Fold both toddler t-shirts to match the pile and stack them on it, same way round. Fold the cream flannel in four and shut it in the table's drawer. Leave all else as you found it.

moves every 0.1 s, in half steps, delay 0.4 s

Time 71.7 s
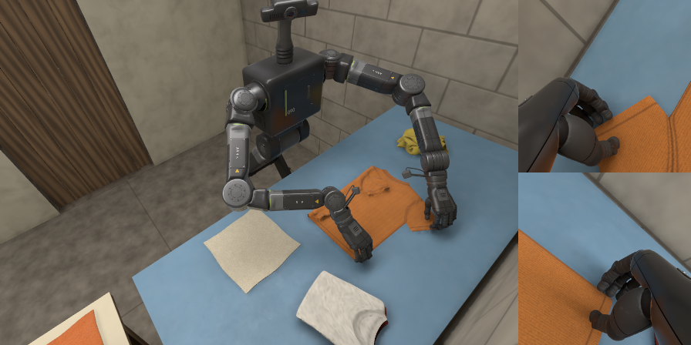C543 R566723381503600496565495424024t515528623i521567625m504567625r488569621l473571609e469668404 L637723407501600495493505600022t515471624i521435625m504432625r487431621l473429609e631644505

hold
R500498502
R500500502 L498500502
R500502502 L498504502
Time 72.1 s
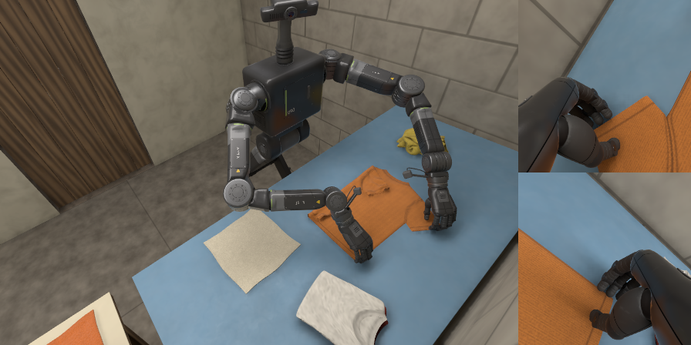C543 R566723381503600497564496424028t515525624i521568625m504568625r488569621l473571609e469668404 L636723407500600496494504600028t515475624i521432625m504432625r487431621l473429609e631644504

R498504502 L500504502
R498504502 L500504502
R500504502 L498502502
R500504502 L498504502
hold
R498504502 L500504502
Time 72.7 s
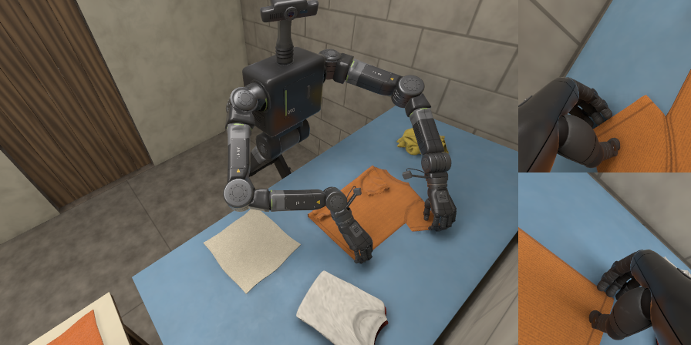C543 R566724381503600497564496424028t515525624i521568626m504568625r488569621l473571609e469669404 L636724407500600496494504600028t515475624i521432625m504432625r487431621l473429609e630645504

hold
L498504502
hold
hold
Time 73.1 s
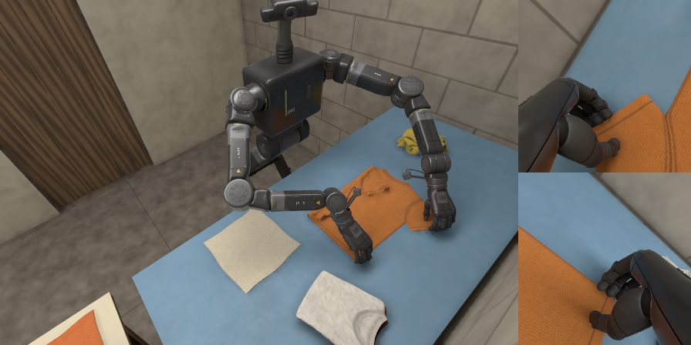C543 R566724381503600497564496424028t515525624i521568626m504568625r488569621l473571609e469669404 L636725407500600496494504600028t515475624i521432625m504432625r487431621l473429609e630645504

hold
Rt500505500i500495500m500495500r500495500l500495500 Lt500496500i500505500m500505500r500505500l500505500
L500504504
R496504504i500494500m500495500l500495500 L500504506i500505500m500505500r500505500l500505500
R496504504t500505500i500494500m500495500r500495500l500495500 L500504506t501496500i500505500m500505500r500505500l500505500
R496502504i500494500m500495500l500495500 L500502506t501497500i500505500m500505500r500505500l500505500
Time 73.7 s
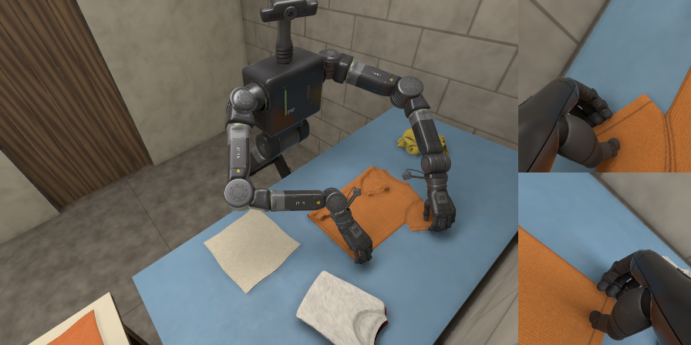C543 R566724381503600497564496424027t515526624i521567626m504567625r488568621l473570609e470669404 L636725407500600496494504600027t515475624i521433625m504433625r487432621l472430609e630645504

R496502504t500504500i500494500m500495500r500495500l500495500 L500502506t500497500i500506500m500505500r500505500l500506500
R494504504t500505500i500494500m500495500r500495500l500495500 L500502506t500497500i500506500m500505500r500505500l500506500
R494504504t501505500i500494500m500495500r500495500l500495500 L498504508t500497500i500506500m500505500r500505500l500506500
R494502504t500505500i500493499m500495500r500495500l500495500 Lt500496500i500506500m500505500r500505500l500506500
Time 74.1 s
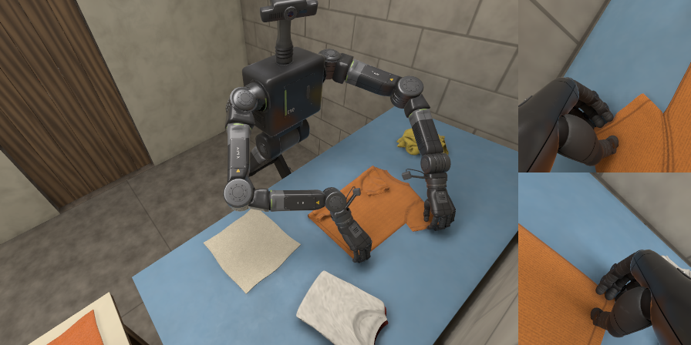C543 R566724382503600497564496424016t515530624i521561626m504561625r488562621l473563609e469669404 L636725407500600496494504600016t515470624i521439626m504439625r487438621l472436609e630645504

R496504504t500506500i500493499m500495500r500495500l500495500 L498502506t500496500i500507499m500505500r500505500l500506500
R496504504t500506500i500494499m500495500r500495500l500494500 L500504506t500496500i500507498m500505500r500505500l500506500
Rt500507500i500496499m500495500r500495500l500494500 Lt500495500m500506499r500505500
Rt501506498m500498499r500495500 Lt500495500m500505500r500505500
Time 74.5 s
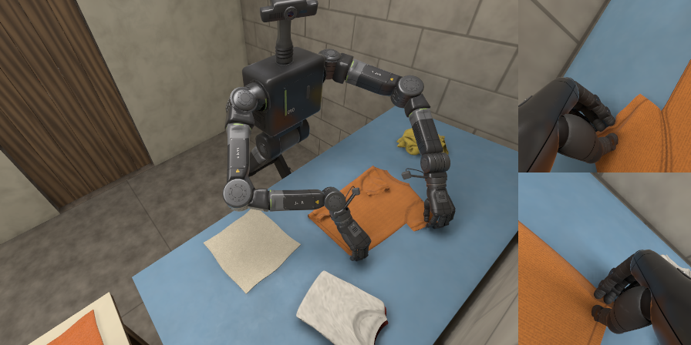C543 R565724383503600497564496424005t515534625i521554626m504555625r488556622l472557609e469669404 L636725408500600495494505600007t515467624i521445626m504445625r487444622l472444609e631645505

R498504502t501512496i499493497m501497498 Lt500497500i500502500m500502500
Rt502518493i499490496m501495497 Lt500492498i499503499m501503499
R498502500t502519493 L500504504t501486496i499507498m501505498
Lt501482494i499509497m501506497
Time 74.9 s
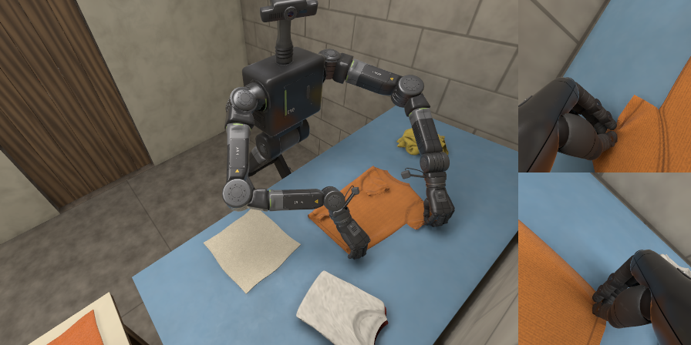C543 R565724383503600497564496424000t515537626i521550625m504550626r487550622l472550610e468669404 L636725408500600495494505600000t515465625i521451625m504450626r487450622l472450610e631645505

R498502500
Lm500506497
Lt501482494i498508497
hold
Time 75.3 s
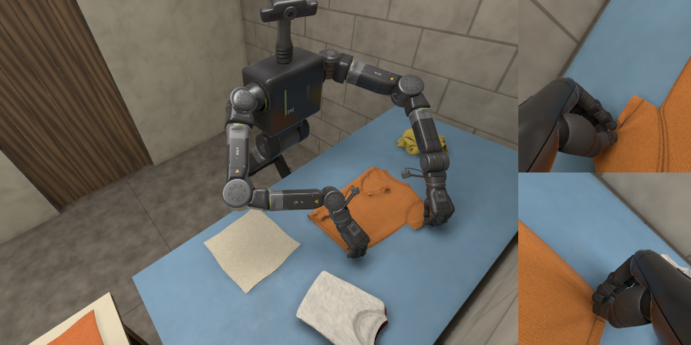C543 R565724383503600497564496424000t515538625i523549625m504549625r487547622l472549609e468669404 L636725408500600495494505600000t515463625i521451625m504451626r487453622l472451610e631645505

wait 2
R498500502 L502496504
R498498502 L500490504
R498496502 L500482506
R498492502 L498476506
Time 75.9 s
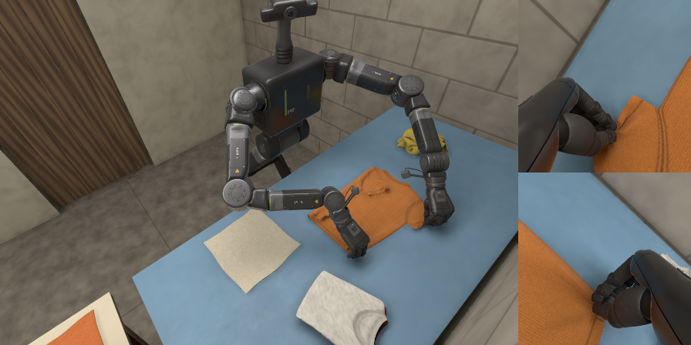C543 R565724383503600497564496424000t515538625i523549625m504549625r487547622l472549609e468669404 L636725408500600495494505600000t514463625i521452625m503451626r487453622l472451610e631645505

R496490502498500498500 L496472506498498500500
R496488502 L492470508498496500500m501507497
R496488504498500498500i497490496 L492468510498496498500
R496486506498500498500 L492466512498496498500
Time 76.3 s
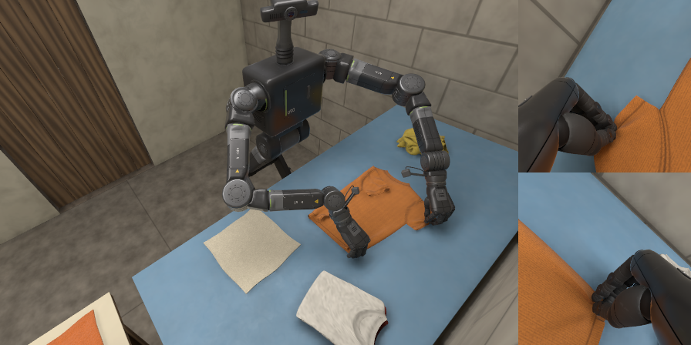C543 R565724383503600497564496424000t515539625i523549625m504549625r487547622l472549609e468669404 L636722409500600496494504600000t515461625i521454624m503451626r487453622l472451610e632643507

R496486508496500498500 L488466514496494498500
R494486508496500496500t502518494 L487464518496492498500i499508497
R494486510496500496500 L485464520496492498500e513472526
R492486510494500496500 L483464525496490498500
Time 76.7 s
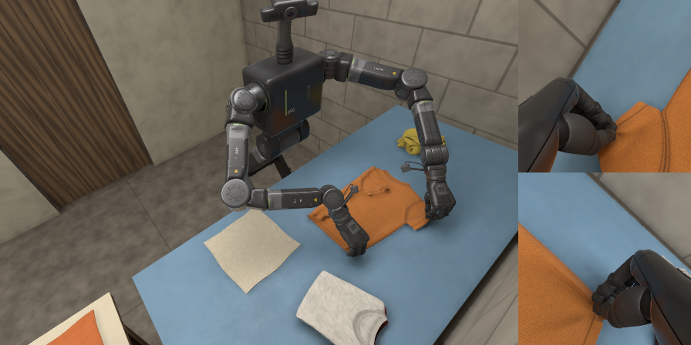C543 R564722383504600496564494424000t514539625i521550625m504549625r487547622l472549609e467669404 L635716410501600494492506600000t514461625i521453625m503451627r487453622l472451610e634638509

R490486512494500494500 L479464529494488496500
R490486512494500494500 L475464531492486496500
R488488514492500494500 L473466533492486496500
R488488514492500492500 L471468537492484496500
